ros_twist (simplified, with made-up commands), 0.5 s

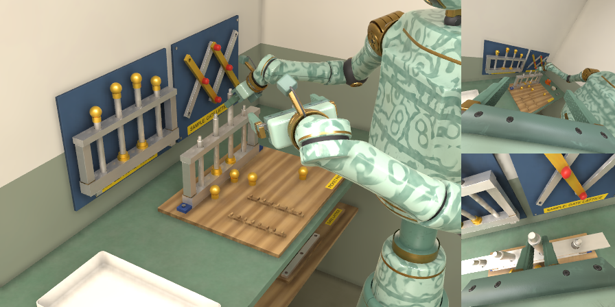R 386 -578 282, 49 -51 -70, -72 -69 0, 18. L 483 203 620, -4 -98 -19, -98 0 20, 110. Base. Camera 806 1083 1057, -21 -84 -49, -97 25 0

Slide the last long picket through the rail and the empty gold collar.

right_twist: {linear: {x: 0.002, y: 0.000, z: -0.023}, angular: {x: 0.00, y: 0.00, z: 0.00}}
right_gripper: {position: 0.000}
left_twist: {linear: {x: 0.000, y: 0.000, z: 0.000}, angular: {x: 0.00, y: 0.00, z: 0.00}}
left_gripper: {position: 0.110}
cmd_vel: {linear: {x: 0.000, y: 0.000}, angular: {z: 0.000}}
